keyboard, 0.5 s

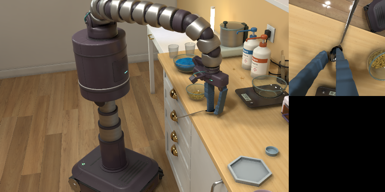R 248 812 1273, 4 100 2, -60 1 80, 28. Camera 831, -3 50 87, 100 5 0

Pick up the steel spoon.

> a2 r1 w2 q9
